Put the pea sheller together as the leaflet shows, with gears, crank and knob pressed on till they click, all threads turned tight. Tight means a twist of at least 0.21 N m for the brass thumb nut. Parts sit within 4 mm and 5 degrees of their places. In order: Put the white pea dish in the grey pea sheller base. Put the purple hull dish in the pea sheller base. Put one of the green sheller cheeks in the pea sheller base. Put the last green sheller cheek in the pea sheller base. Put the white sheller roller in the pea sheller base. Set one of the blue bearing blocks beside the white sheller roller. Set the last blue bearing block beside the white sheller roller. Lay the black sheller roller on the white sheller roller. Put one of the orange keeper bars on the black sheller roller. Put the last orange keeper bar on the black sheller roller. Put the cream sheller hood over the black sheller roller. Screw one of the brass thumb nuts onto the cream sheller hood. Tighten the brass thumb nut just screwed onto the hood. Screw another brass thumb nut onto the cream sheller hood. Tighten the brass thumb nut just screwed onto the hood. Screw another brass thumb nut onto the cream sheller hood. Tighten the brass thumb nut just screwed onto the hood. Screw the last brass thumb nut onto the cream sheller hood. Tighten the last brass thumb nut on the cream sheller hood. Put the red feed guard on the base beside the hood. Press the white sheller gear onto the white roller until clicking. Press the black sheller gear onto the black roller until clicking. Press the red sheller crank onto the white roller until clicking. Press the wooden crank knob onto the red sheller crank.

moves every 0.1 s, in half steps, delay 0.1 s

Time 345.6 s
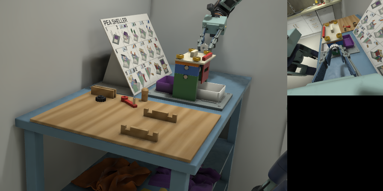C518 R567566600466550420408499539031e622485588

R500572494
R496550493
R496528490
R495510488
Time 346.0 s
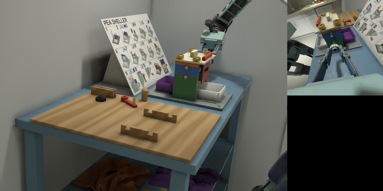C518 R566577599466550420408500540031e619490591

hold
hold
hold
hold
hold
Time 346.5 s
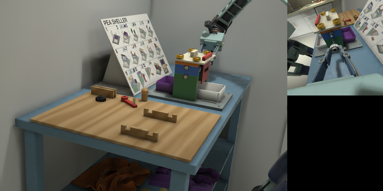C518 R566577598466550421408500540031e619490590

R499500499
R497500494500502500500
R495500491
R496500490
R495500491
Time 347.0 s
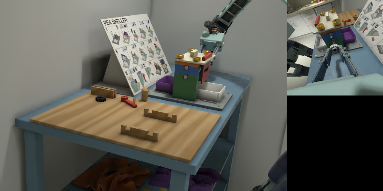C518 R565578596465550421409500540031e619489590

R495500491
R496500490
R496500490
R495500491
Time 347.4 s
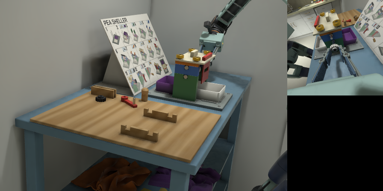C518 R564578594465550421409500540031e619487589

R495500488
R495500488
R495500491
R495500491
